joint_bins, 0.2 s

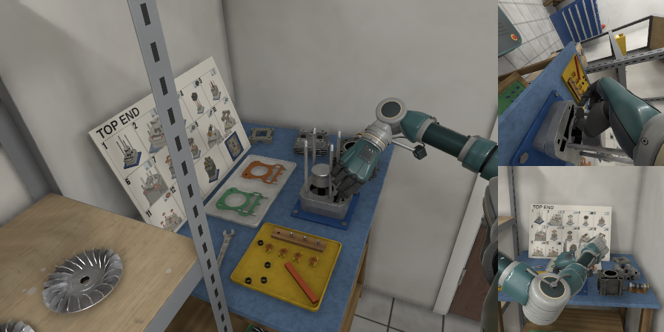R joints -34 55 47 93 115 -89 -118, 345 -461 877, 52 14 -84, -3 99 15, 0, tips 18 36 107, 19 53 108, 6 44 68, -10 42 60, -22 40 55. Torso joints 654. Base. Camera 206 216 1443, 41 -72 -57, -90 -43 -10

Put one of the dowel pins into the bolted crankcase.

128 127 127 128 128 128 128 1 128 129 127 128 128 128 128 128 128 128 128 128 128 128 128 128 128 128 128
